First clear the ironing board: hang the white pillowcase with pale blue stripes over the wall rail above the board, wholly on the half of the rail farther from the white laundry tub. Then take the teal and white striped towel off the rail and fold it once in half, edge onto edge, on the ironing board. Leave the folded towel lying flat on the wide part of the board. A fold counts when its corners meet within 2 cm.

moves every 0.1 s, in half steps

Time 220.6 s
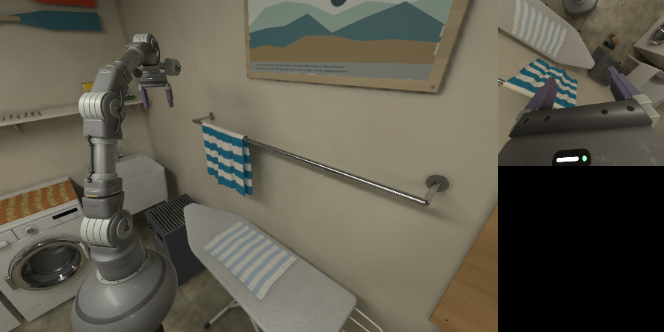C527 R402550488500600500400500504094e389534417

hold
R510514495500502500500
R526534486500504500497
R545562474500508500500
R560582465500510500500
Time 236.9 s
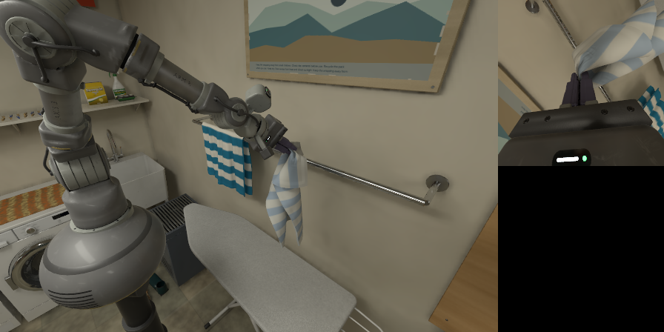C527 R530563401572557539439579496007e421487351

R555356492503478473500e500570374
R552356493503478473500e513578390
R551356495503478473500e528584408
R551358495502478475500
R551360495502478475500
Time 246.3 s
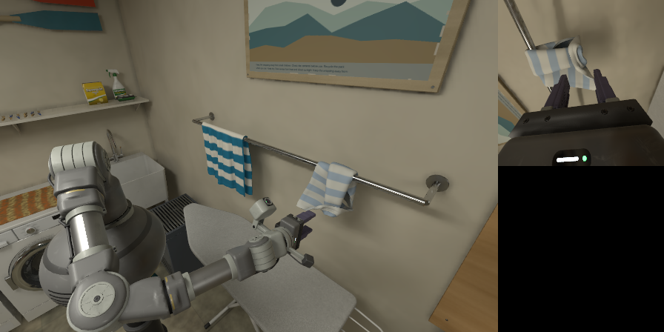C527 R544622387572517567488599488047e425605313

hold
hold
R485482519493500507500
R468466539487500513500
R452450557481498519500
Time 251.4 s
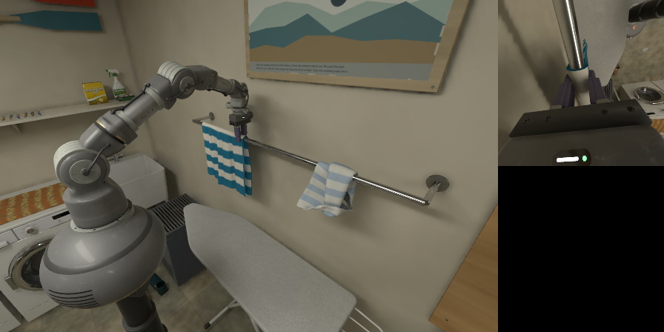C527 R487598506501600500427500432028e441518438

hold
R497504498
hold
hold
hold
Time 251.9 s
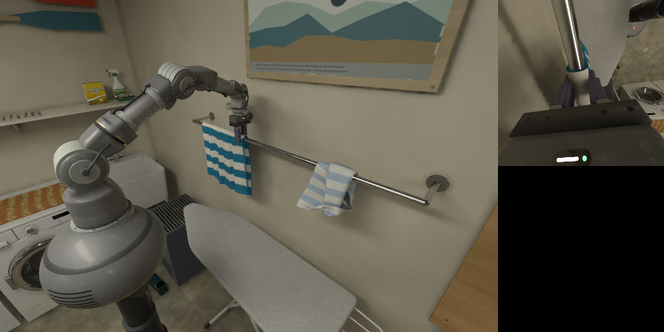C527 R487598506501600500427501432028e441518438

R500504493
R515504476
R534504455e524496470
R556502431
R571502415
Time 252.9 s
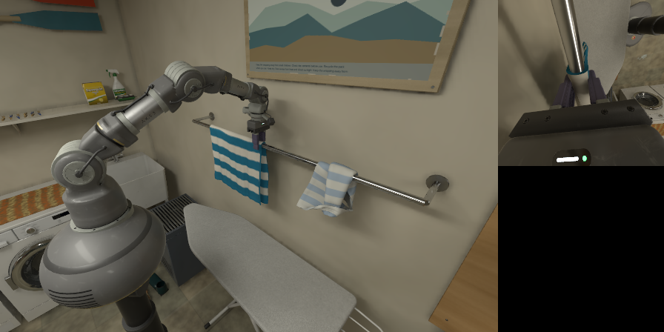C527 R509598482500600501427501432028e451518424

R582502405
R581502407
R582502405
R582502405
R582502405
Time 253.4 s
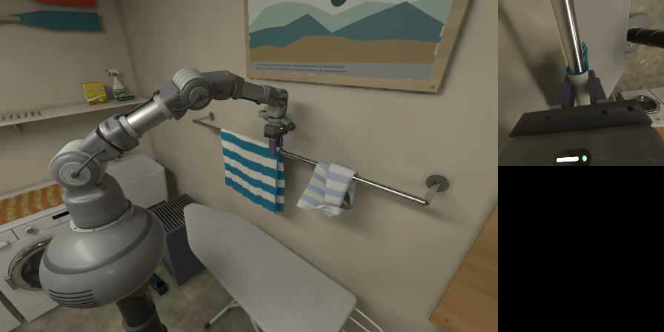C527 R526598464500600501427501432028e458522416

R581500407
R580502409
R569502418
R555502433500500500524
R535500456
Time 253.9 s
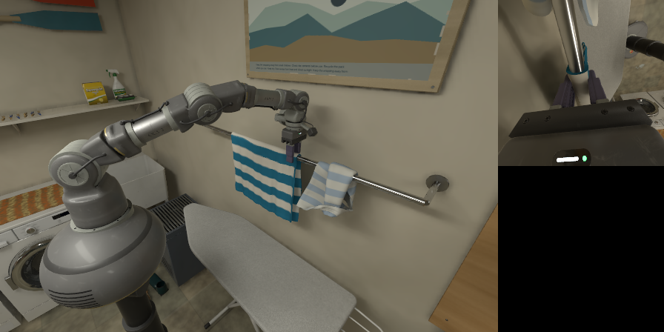C527 R541598448500600501427501432028e465532410

hold
hold
hold
hold
R500494500
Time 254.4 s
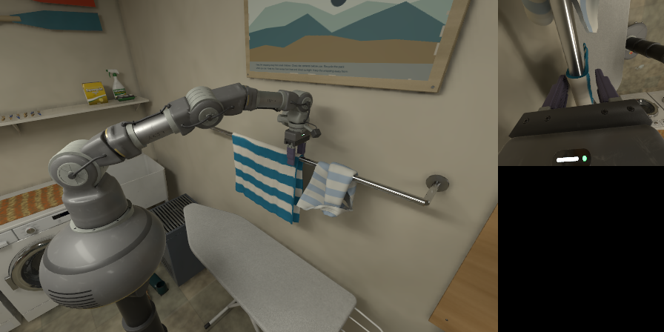C527 R542599446500600501427501432052e466534409

R499470497
R497442498
R487412499502500497500
R476404497504500493500
R458424492510500488500
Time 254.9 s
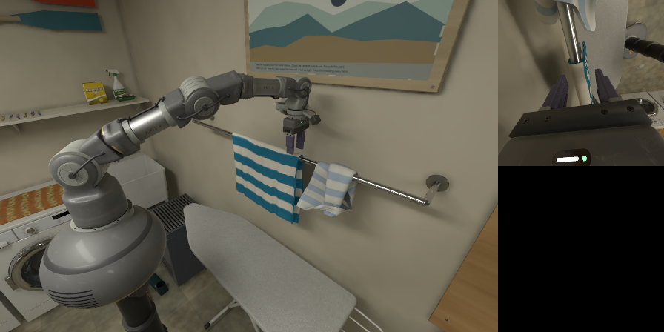C527 R540585446503600502427503432052e463527408

R442454487515500484500
R427480484520500480500
R414490483525500476500
R398496482529500473500
R385500479531500470500
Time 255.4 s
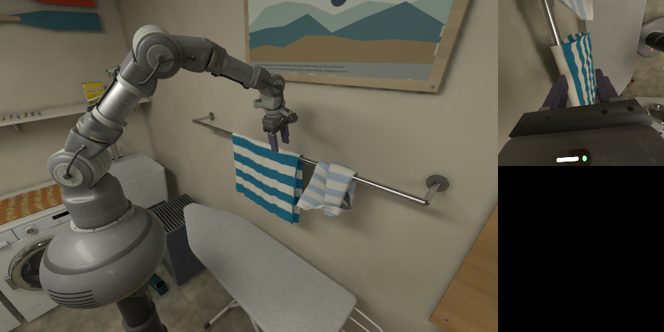C527 R524581443520596518430527434052e446498393

R382502477532500468500
R382502477530500467500
R384502478530500467500
R388502478529500469500
R391502478530500472500
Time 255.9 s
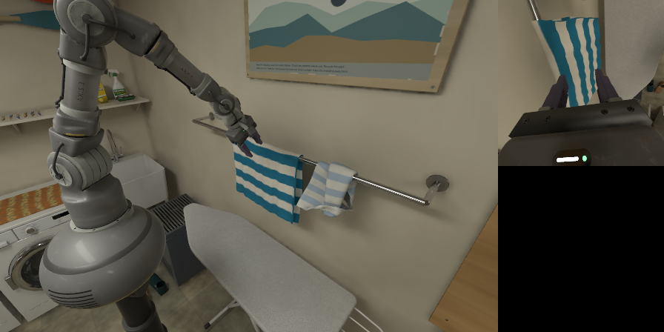C527 R499581438543582539441558444052e421481380

R406500480525500476500
R424500482520500480500
R452498490514500485500
hold
hold
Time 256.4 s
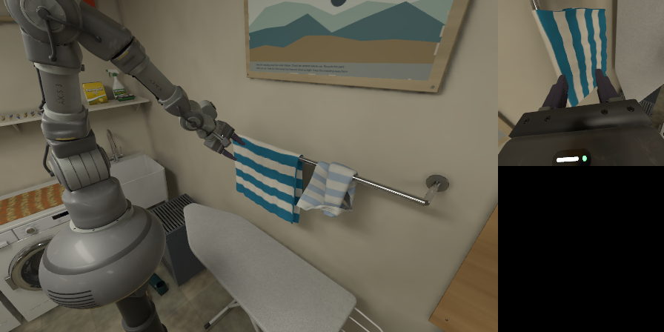C527 R487580435553570548449571452052e413479367

R499500502502498501500
hold
hold
R500498500
R502500501
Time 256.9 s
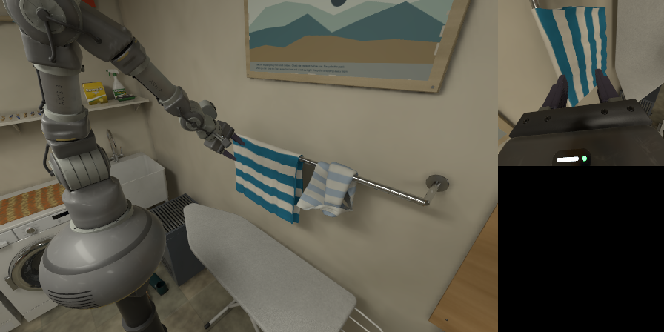C527 R487581436552570548449571452052e413479366

R502508501e498508506
R500520500e497520505
R498534499e498534503
R497548501e502546501
R500560500e509554501
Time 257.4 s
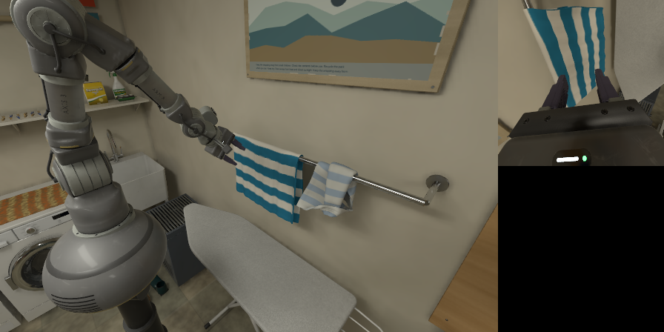C527 R487587435552570548449571452052e413484366

R500564500e511558502
R500560500e506556502
R500554500e502554501
R499552502e502554501
R499550502e499552502
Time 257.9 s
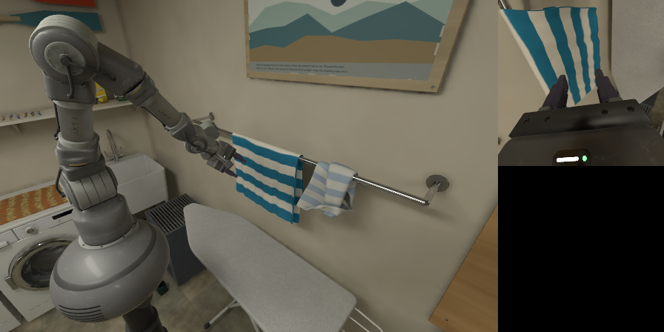C527 R487599436552570548449571452052e415496367

R500552500e500552500
R500550500e497552501
R500550500e498552499
R500550500e498552499
R500550500e498552499
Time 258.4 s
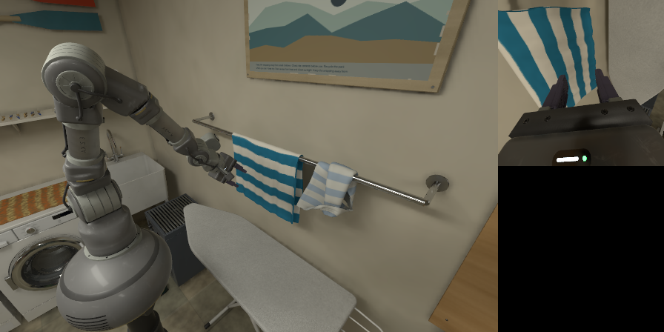C527 R487610436552570548449571452052e414507367

R500554500e500552500
R498554499e500554500
R498554499e500554500
R500552500e500554500
R500550500e497552501
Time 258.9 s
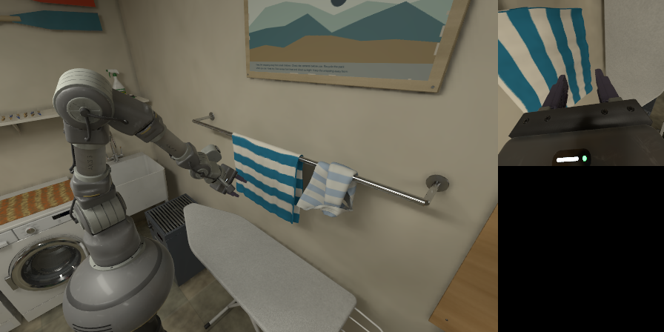C527 R487622436552570548449571452052e415518367

R500542500e491550499
R500530500e488540500
Re491524499
hold
hold
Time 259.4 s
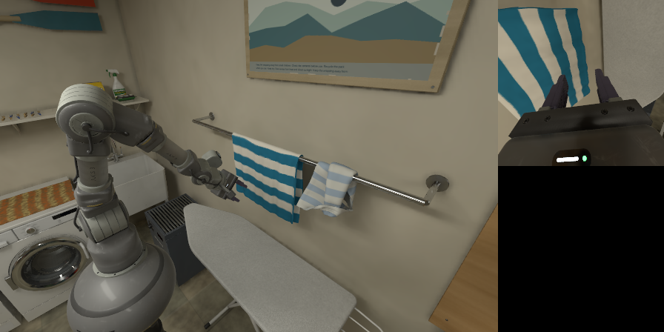C527 R487627436552570548449571452052e413525366

hold
R505516515507500493500
R510534533514500485500
R514554552522500476500
R520566562527500472500e648586488
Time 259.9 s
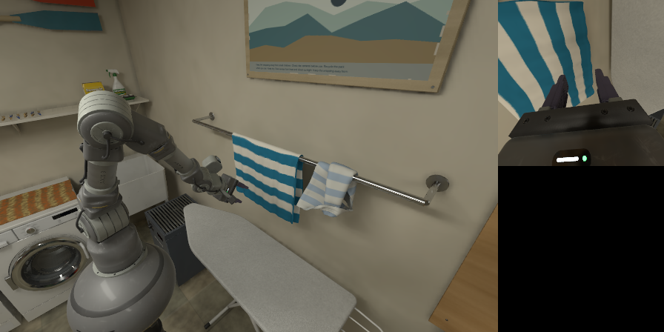C527 R489632441558561554455579458052e422529366

R519572567530500467500e671618488
R518576568532500466500e677648494
R518576568532500466500e667668507
R516574567532502466500e648680517
R516570560533502467500
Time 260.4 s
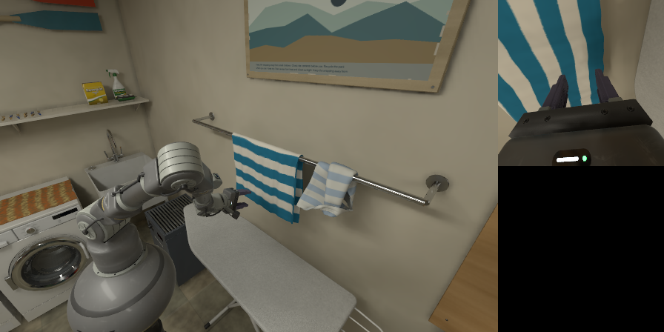C527 R493648456569532564477595478052e456558366

R516566553534502465500
R517564544534500465500
R515560536533500464500e555670528
R513556527532500466500e538658526
R513554520532500466500e523652527
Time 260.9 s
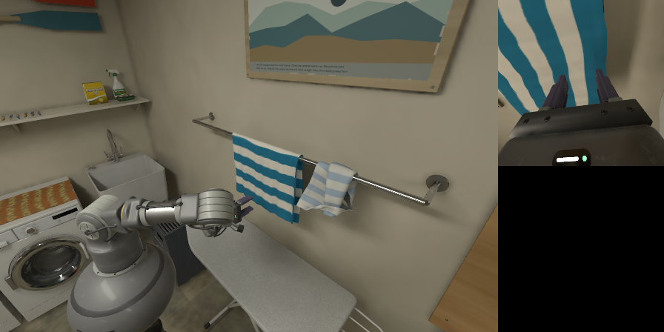C527 R497661464573497568502600502052e473595372

R513552518532500466500
R513552513532500466500
R511548512533500467500
R511550509533500467500
R510550511532500468500
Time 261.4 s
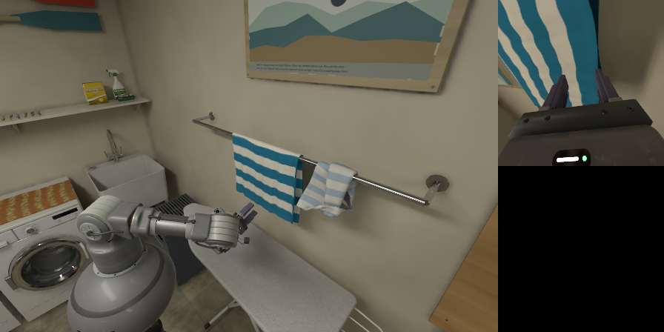C527 R500671467568463563527593525052e474623380

R510548511529500469497
R506540509524500473500
R504532505518502479500
R502520501511502486500
R502510501
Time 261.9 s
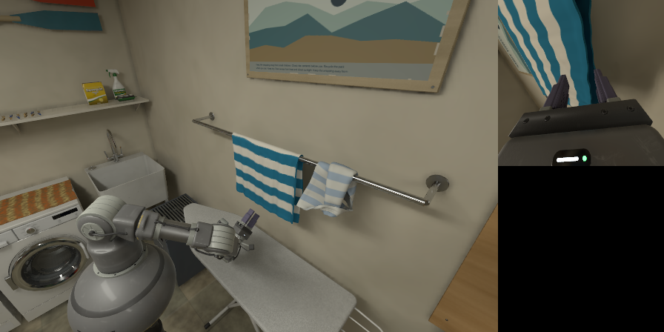C527 R501679469560443556542582539049e469641389

hold
hold
hold
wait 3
R516486512502498501500
R530474527e503488507
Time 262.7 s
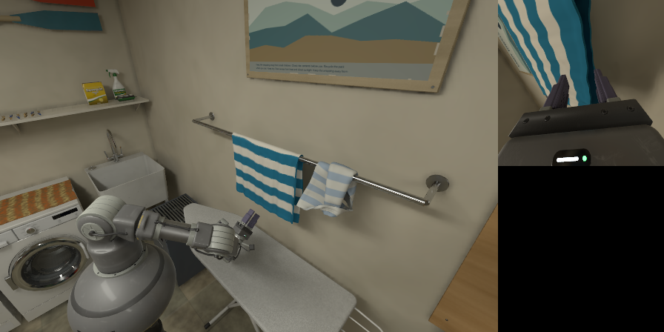C527 R501679469560443556542582539049e469642389

R540464538
R541464540
R538464536
R534468532
R522478521
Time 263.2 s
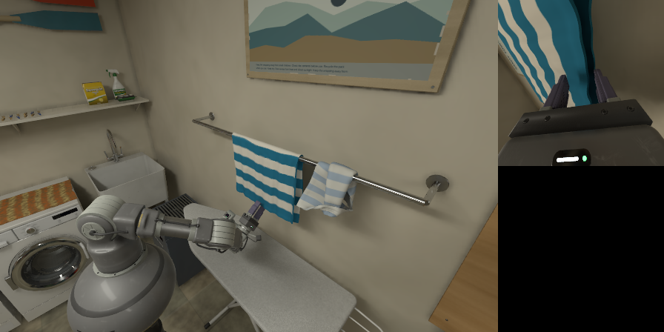C527 R510671477560442556542582540049e470638393

hold
hold
R500498500500500500460
R500498500500500500460
R500498500500500500460
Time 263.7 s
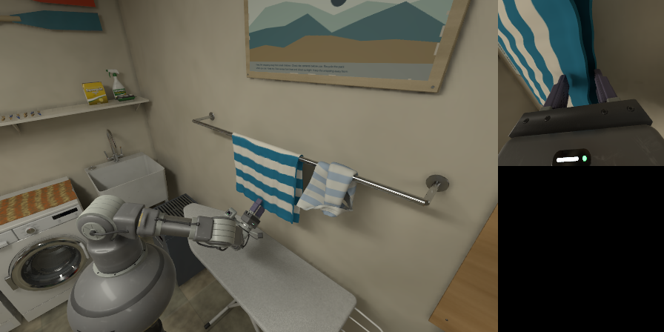C527 R511670478560442556542582540049e470637394

hold
hold
R500498500500500500490
R500498500500500500489
hold
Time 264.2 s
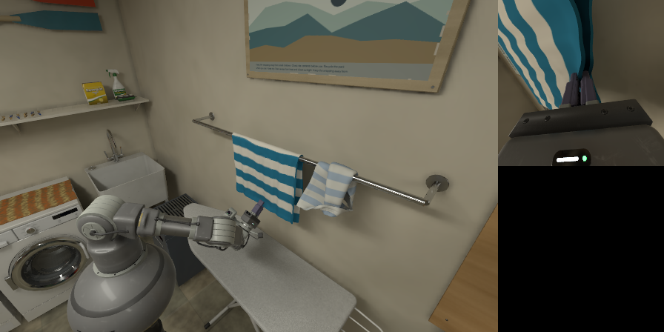C527 R511670478560443556542582540008e470637394

hold
hold
hold
hold
hold
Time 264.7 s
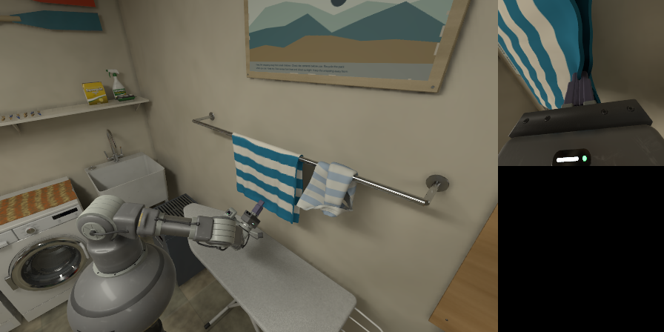C527 R511670478560443556542582540003e470637394

R498500499
hold
hold
hold
R500500500
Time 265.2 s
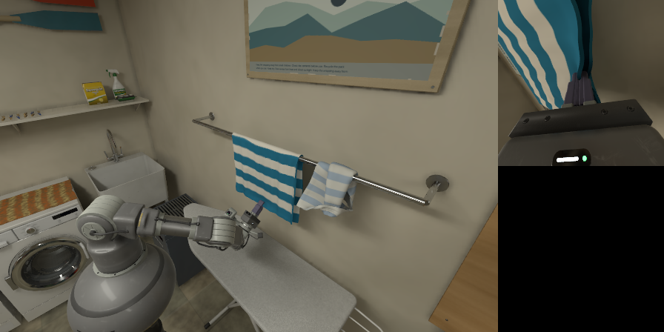C527 R511670478560443556542582540003e470637393

hold
hold
hold
hold
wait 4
R494506494493500507500
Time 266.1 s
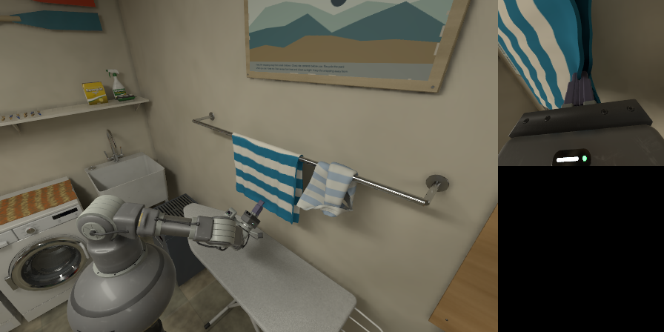C527 R511670478560443556542582540003e470637393

R487510487485500516500
R480516480477500525500
R475520477471500531500
R473524476468500532500e515440448
R471524474467498533500e512440448
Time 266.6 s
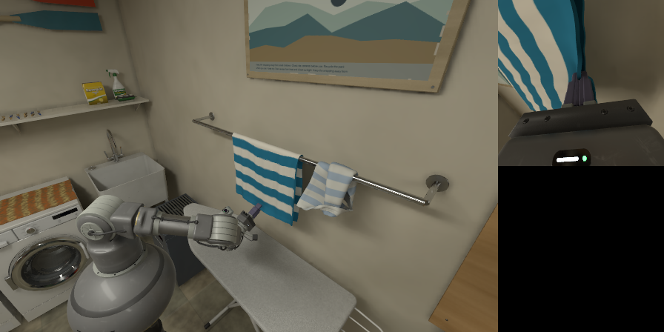C527 R507673475568463563527593525003e473628386

R471526472466498535500
R471524472467500536500
R470526473467500536500
R468526472467500536500
R468526472466500535500
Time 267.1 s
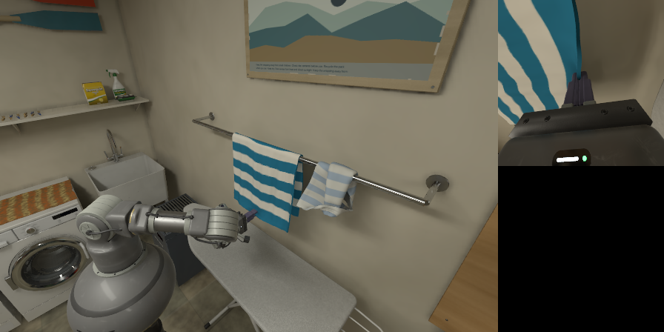C527 R501679469573497568502600502003e474615378

R467526470466500535500
R467524470466500535500e497424486
R466524468467500536500e494428491
R466524468467500536500e493422493
R466524468467500536500e490420505
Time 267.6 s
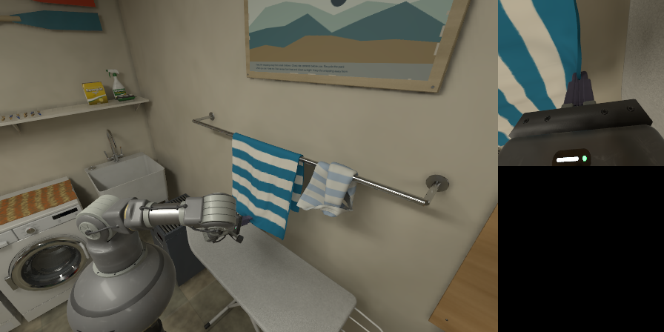C527 R494684462569532565477595478003e474600375

R467524467466500535500e487418513
R465524466466500535500e485418516
R462528464466500535500
R457534463467500536500
R453548458468500534500
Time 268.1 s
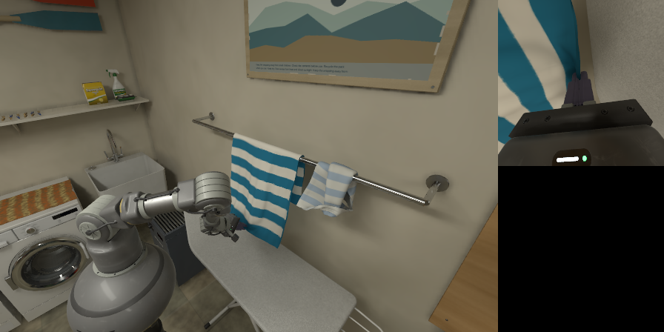C527 R486690455557562553455578457003e471584379

R449564453470500533500e494480527
R447580449473500528500
R447588449477500525500
R453582455480500520500
R460568462484500518500e508532517
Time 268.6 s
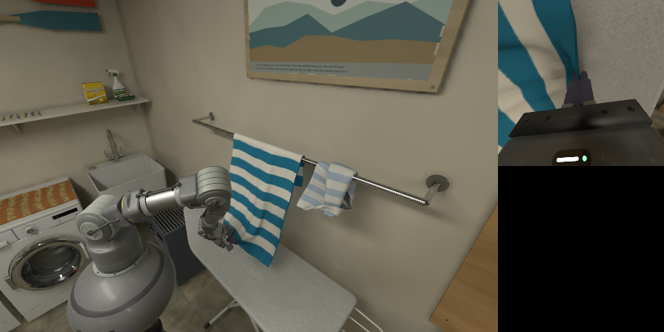C527 R476706445543581540441559445003e471585384

R473542476
R485522486
hold
hold
hold
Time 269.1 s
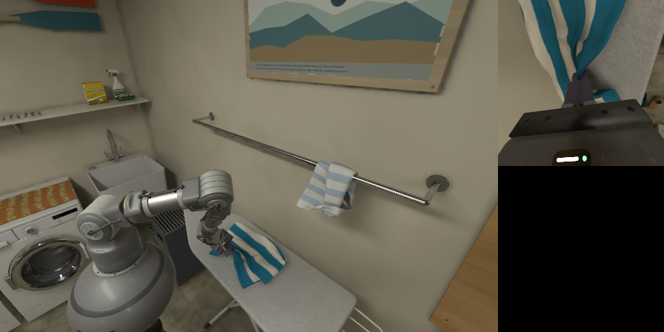C527 R472712442539585536438553442003e472588385

hold
hold
hold
hold
hold
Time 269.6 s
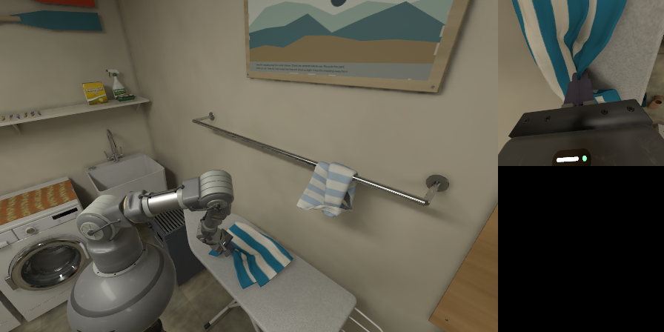C527 R472712442539585536438553442003e472588385

hold
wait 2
R488516490
R476534478
R462552466499500502500e511566479
R458560459
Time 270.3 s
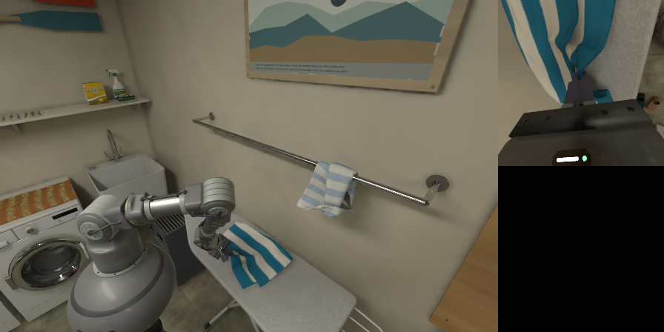C527 R468717438539585536438553442003e473594384

R455562459
R457558460
R460552465e503566476
R464546467
R467542470
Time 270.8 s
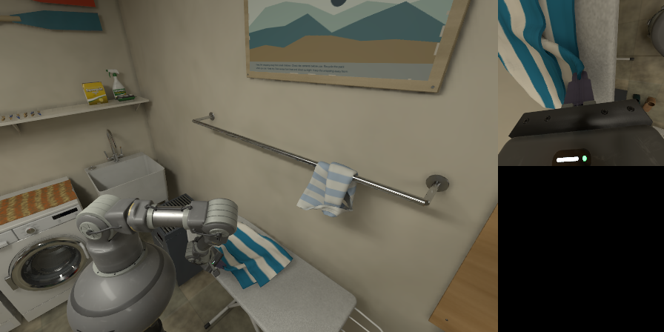C527 R460729430539585536438553442003e474609378

R472536473500500500535
R481524481
hold
hold
R498498499
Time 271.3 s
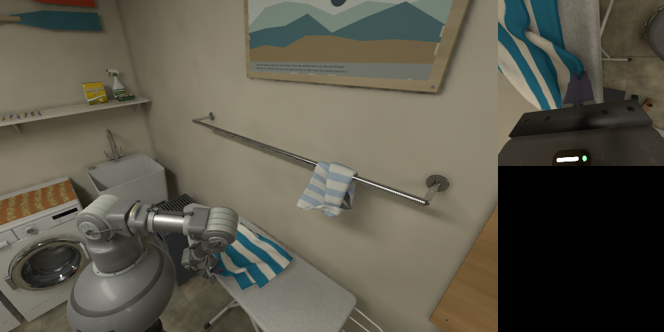C527 R457733427539585536438553442003e474615376

hold
hold
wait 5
R500504500
hold
R500498500499500502500
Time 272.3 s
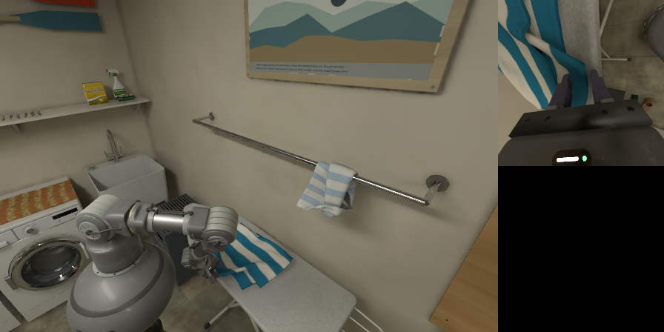C527 R457732427539585536438553442037e474614376

R495476497493500507500e502464508
R493452496487500513497e502420523
R495430508481500519500e497382553
R499426531479500522492e487370584
R511440569481502519500e480384613
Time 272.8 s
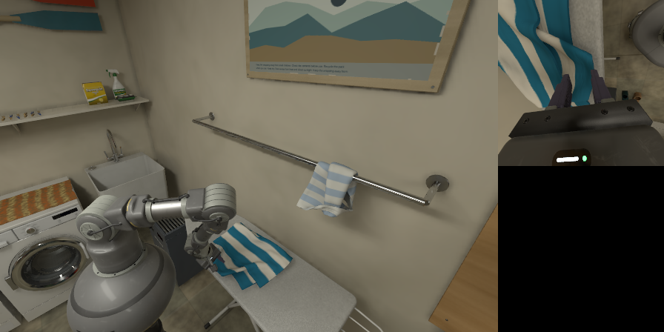C527 R456722429529592526433539437038e474598383

R522460599485502512486e472414634
R528476620489500510500e465438637
R532482628491500506481e456450640
R531484626491500506500e446454636
R532484625491500506494e426454650
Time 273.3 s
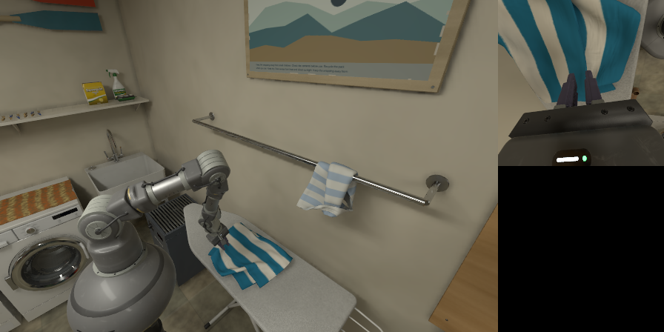C527 R462717454523596518430529435013e466584411

R532484625491500506500e395454672
R533484623491500506496e351460699
R531484619492500505500
R529482618495500504500e296514693
R530480616495500504500e309548658
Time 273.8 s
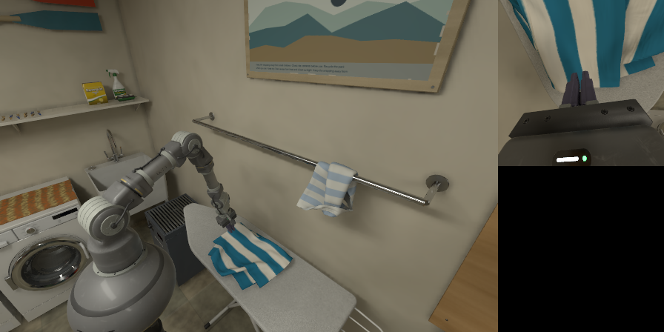C527 R469715479517598513428522434008e436578451

R532478618493500503492e342572617
R530482605491500504500
R524488584492500502500
R518494554493500500500
R509498527
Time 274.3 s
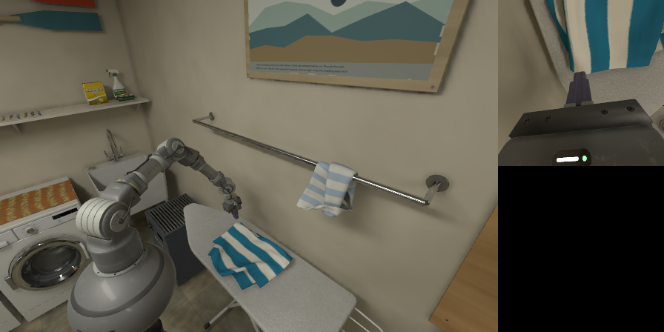C527 R474711498515599508428516433000e413591468

R505500508
hold
hold
hold
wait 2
R500500496
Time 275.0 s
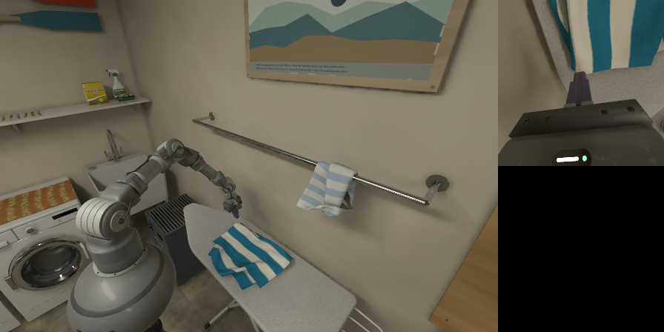C527 R474712499515599508428516433000e413593468

hold
hold
hold
R500502500503500499500
R499516494509500496500
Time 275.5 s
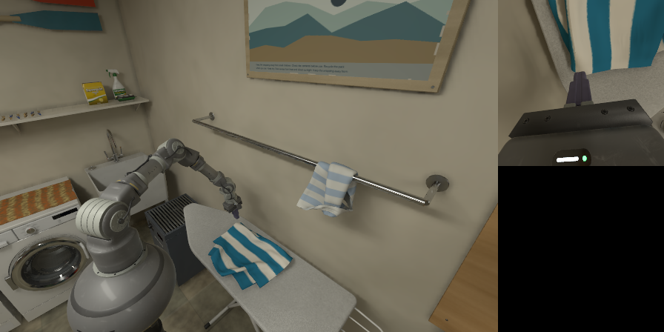C527 R475712498516598508428517433000e413593468

R496532488518498495500
R494540484521498492500
R493544481523498491500
R491544477520498491500
R491540480519500493500
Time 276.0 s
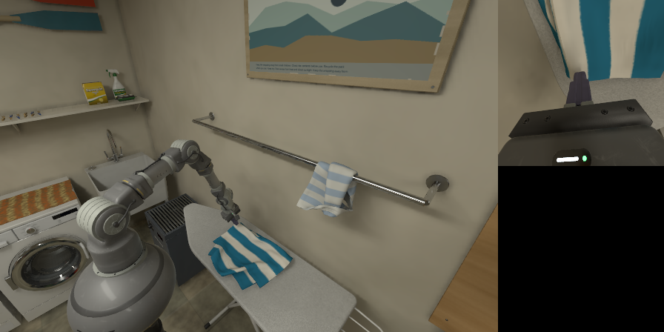C527 R473721495521595522430531435000e431589459

R496542488519500493500
R499548494518500495500
R500556500512500496500
R499556502508500498500
R499538502
